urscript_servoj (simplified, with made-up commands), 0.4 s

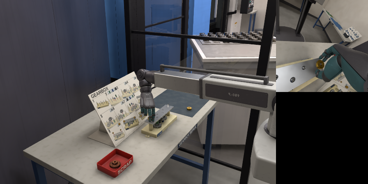R joints 9 85 251 25 -113 -136, 685 -37 104, 0 0 -100, -66 75 0, 37, tips 14 22 122, 24 73 123, 6 74 123, -8 31 78, -18 32 70. Torso joints 711. Base. Camera 22 999 778, 54 -75 -39, -82 -57 -3
servoj([0.1536, 1.4795, 0.251, 0.4336, -1.9647, -2.3773])
rq_move(154)
set_thumb([0.014, 0.022, 0.122])
set_index([0.024, 0.073, 0.123])
set_middle([0.006, 0.074, 0.123])
set_ring([-0.008, 0.031, 0.078])
set_little([-0.018, 0.032, 0.070])
set_torso([0.711])
set_base([0.000, 0.000, 0.0000])

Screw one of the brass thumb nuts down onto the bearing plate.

servoj([0.1545, 1.4785, 0.251, 0.4394, -1.9654, -2.3697])
rq_move(177)
set_thumb([0.015, 0.027, 0.122])
set_index([0.024, 0.067, 0.123])
set_middle([0.006, 0.070, 0.123])
set_base([0.000, 0.000, 0.0001])
